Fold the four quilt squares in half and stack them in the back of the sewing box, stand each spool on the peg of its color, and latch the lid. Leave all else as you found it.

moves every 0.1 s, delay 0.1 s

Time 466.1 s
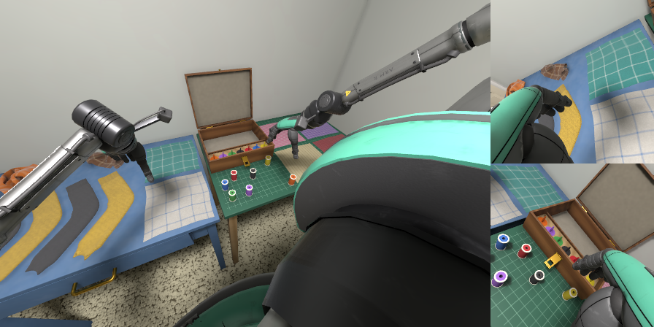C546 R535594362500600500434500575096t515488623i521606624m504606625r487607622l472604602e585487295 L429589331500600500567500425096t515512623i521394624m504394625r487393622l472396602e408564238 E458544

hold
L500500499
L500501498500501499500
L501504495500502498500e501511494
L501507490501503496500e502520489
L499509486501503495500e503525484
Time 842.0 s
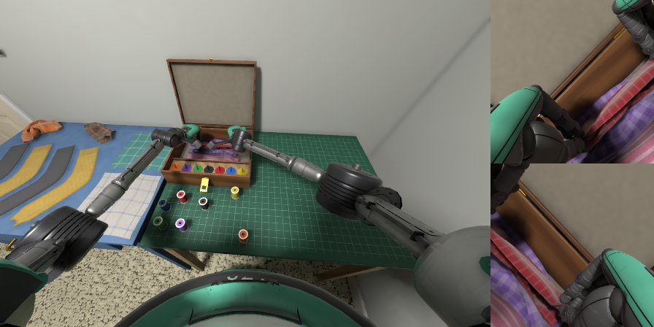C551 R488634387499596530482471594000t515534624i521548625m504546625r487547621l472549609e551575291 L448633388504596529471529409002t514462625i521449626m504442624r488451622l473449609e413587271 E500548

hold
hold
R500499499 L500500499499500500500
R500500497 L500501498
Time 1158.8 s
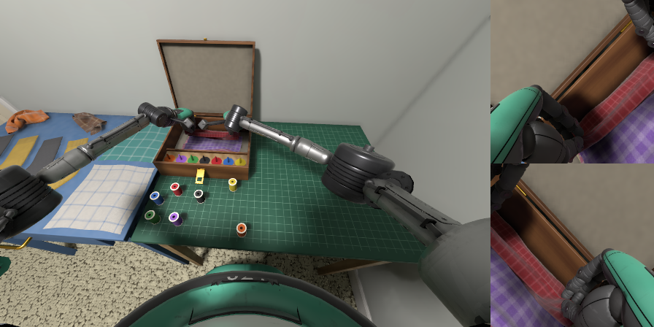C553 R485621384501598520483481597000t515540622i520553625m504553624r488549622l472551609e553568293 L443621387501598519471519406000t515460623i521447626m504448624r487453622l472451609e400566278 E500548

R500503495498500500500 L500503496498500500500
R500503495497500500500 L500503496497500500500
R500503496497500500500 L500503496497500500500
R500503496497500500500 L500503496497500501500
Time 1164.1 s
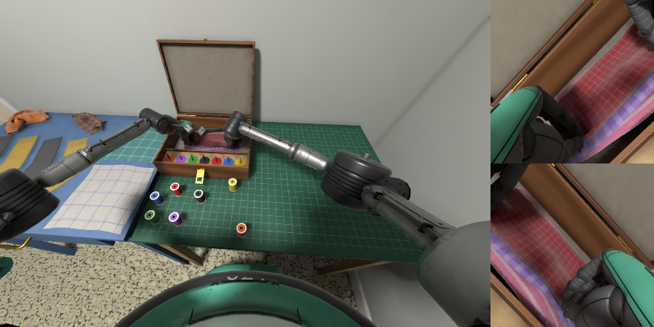C553 R485630372500600500484500599000t515540622i520553625m504553624r488549622l472551609e553571292 L442630376500600500471500404000t515460623i521447626m504448624r487453622l472451609e399567277 E500548

R500499502t500498501i500503500m500506501r500508500l500505500 Lt501501499i500498499m500494501r499490501l499491501
Rt500490502i500510500m500511501r500515501l499513500 Lt500510501i500489500m500488501r500486501l499486501
Rt500488502i500512501m500511501r500511500l500515500 L500499500t500513501i500487500m500489501r500485500l500484500
Rt500490501r500509500l500510500 Li500490500l501490499
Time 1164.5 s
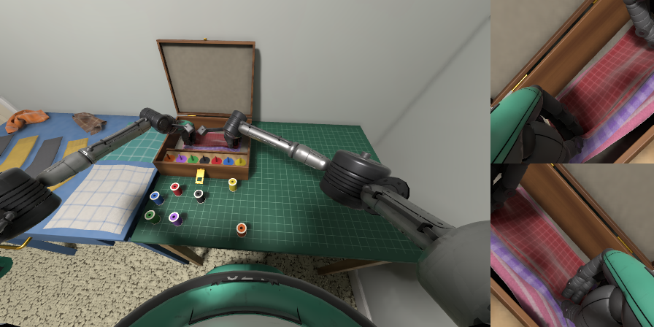C553 R485630373500600500484500599010t515535624i521559625m504561625r488560622l472560609e552571292 L442630377500600500471500404009t515464624i521441626m504439625r487442622l471440610e400567277 E500548

Ri500504500l501505500 Ll501495499
Rr500503500l500502500
hold
hold
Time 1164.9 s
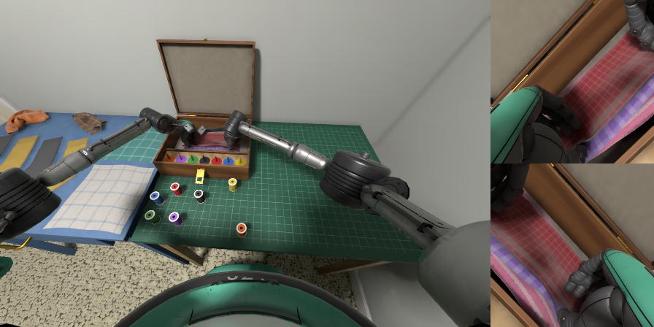C553 R485630373500600500483500599022t515528624i521566625m504566626r488566622l472568609e552571292 L442630377500600500471500404022t515472624i521434625m504435625r487434622l472432609e400567277 E500548

hold
R500497500 L500497500
R500494500 L500495500
R500491500 L500491500
R500489500e504495503 L501488500501500500500
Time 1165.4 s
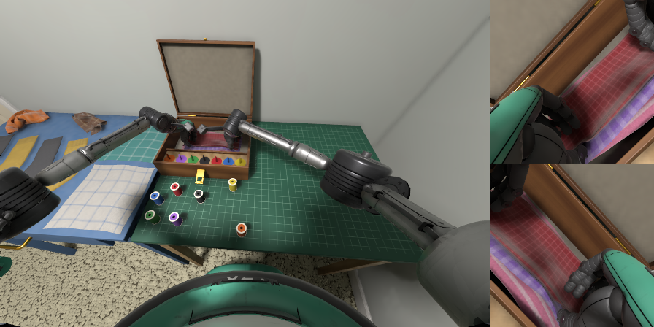C553 R485628373500600501483500599022t515528624i521566625m504566626r488566622l472568609e553570292 L442628377500600500471500404022t515472624i521434625m504435625r487434622l472432609e399566277 E500548

R500486500e505494503 L501486500
R501484500501499500500e506495503 L500485500
R500483501e505494503 L500483500501500500500
R501483500501500500500 L500483499502500500500
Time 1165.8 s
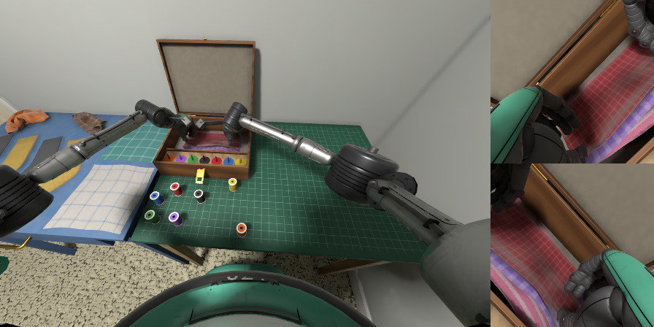C553 R485621373500600502483498598022t515528624i521566625m504566626r488566622l472568609e555567294 L442621377500600502471502404022t515472624i521434625m504435625r487434622l472432609e397564277 E500548

R500484500502500500500 L500484499
R500483500 L500484500501500500500
R501483500501500500500 L500483501502500500500
R500484500502500500500 L500483501502500500500
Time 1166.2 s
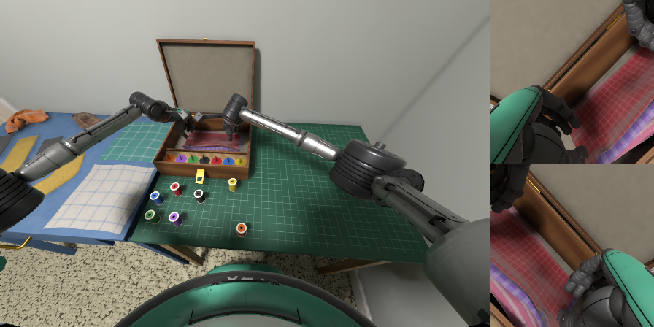C553 R485614373500600504483496598022t515528624i521566625m504566626r488566622l472568609e557566294 L442614377500600504472504404022t515472624i521434625m504435625r487434622l472432609e396562276 E500548

R500486500 L501485500
R500487500501500500500 L501487500501500500500e496493500
R500490500501500500500 L500490500
R500493500 L499493500501501500500
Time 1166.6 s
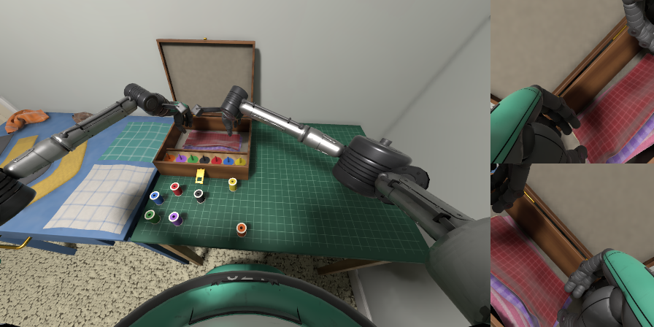C553 R485608373500600506483494598022t515528624i521566625m504566626r488566622l472568609e558564295 L442608377500600506472506404022t515472624i521434625m504435625r487434622l472432609e394559276 E500548

hold
R500499500
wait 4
L501500500
hold
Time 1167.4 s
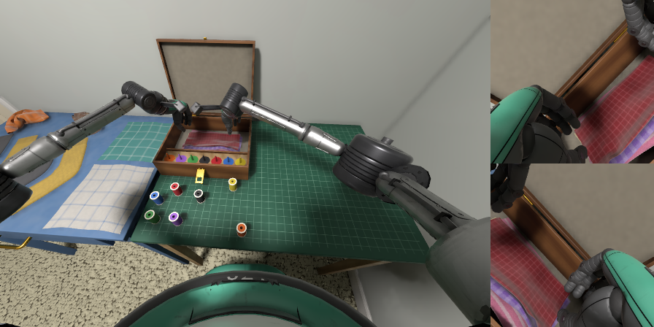C553 R485608373500600506483494598022t515528624i521566625m504566626r488566622l472568609e558564295 L442607377500600507471506405022t515472624i521434625m504435625r487434622l472432609e394559276 E500548

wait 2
Lt500501501i500498501m500499500
Lt500509502i501488502m500493501r501504497l500501500
Lt500523502i502478502m500480502r502519484l503513495
Lt500532499i502468499m501471502r502526465l507526480
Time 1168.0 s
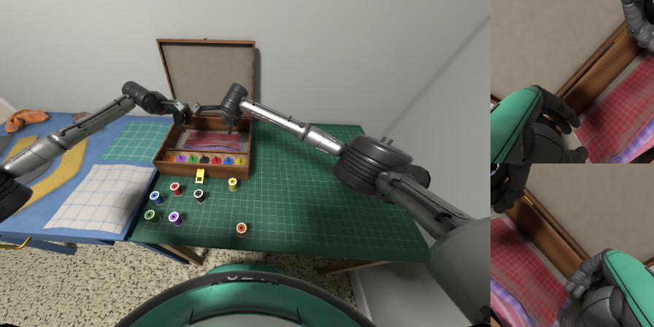C553 R485608373500600506483494598022t515528624i521566625m504566626r488566622l472568609e558564295 L443607377500600507471506405028t515475625i521430627m504433626r487435621l472432609e394559276 E500548

Lt500530497i502475498m502470500r502520456l507527461
Lt500519497i501484497m502478498r501505466l503513461
Lt500509498i501493498m501488497r500499481l500502476
Lr500500495l500499489
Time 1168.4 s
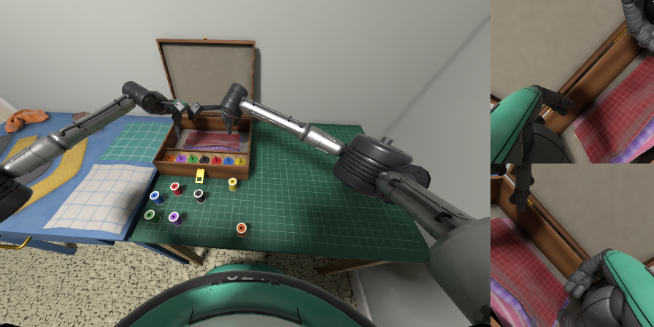C553 R485608373500600506483494598022t515528624i521566625m504566626r488566622l472568609e558564295 L443607377500600507471506405096t515510624i524397625m506396627r490460572l479462567e394559276 E500548

Lr500500498
R503498499t500494500i500505500m500505500r500506500l500506500 L502499499t500490501i500506501m500505500r500500497l500500496
R507497498t500489500i500511500m500511500r500511500l500511500 L505498498t500488501i500512501m500511500r500499497l500500498
R513495497t500484500i500516500m500515500r500515500l500516500 L508497496t500489500i500512500m500513500
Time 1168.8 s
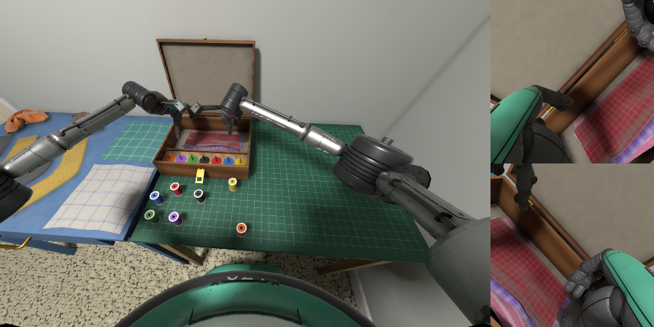C553 R485607373500600506483494598024t515527624i521567625m504567626r488567622l472569609e559564295 L443607377500600507471506405096t515510624i524396625m506395625r490460568l479461561e394559276 E500548

R518493496t500486500i500514500m500514500r500513500l501510500 L512497495499501500500t500489500i500511500m500512500
R524491495499501500500r500509500l501506500 L515497494t500488500i500511500m500512500
R529490493r500504500l500504500e527496496 L518496493499502500500t500494500i500505500m500510500
R531490492e530496495 L519496492499502500500t500495500i500504500m500505500
